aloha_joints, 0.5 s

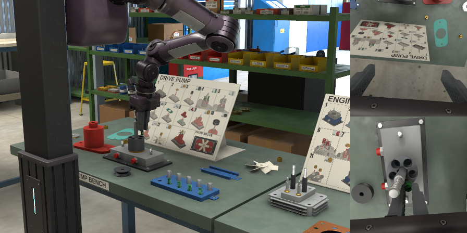R joints 57 28 -102 113 -64 -36 -104, 267 -26 131, 0 14 -99, 100 0 0, 10. L joints 141 14 -125 87 -75 49 154, 505 90 550, 0 0 -100, 0 100 0, 110. Torso joints 921. Base. Camera -911 -1269 574, 72 66 -23, 68 -74 -1
[2.456, 0.249, -2.180, 1.525, -1.304, 0.859, 2.693, 1.00, 0.999, 0.495, -1.785, 1.964, -1.123, -0.628, -1.813, 0.09, 0.921, 0.000, 0.000, 0.000]

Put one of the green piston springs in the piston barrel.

[2.457, 0.249, -2.180, 1.526, -1.304, 0.859, 2.693, 1.00, 0.982, 0.487, -1.800, 1.962, -1.106, -0.651, -1.814, 0.00, 0.921, 0.000, 0.000, 0.000]
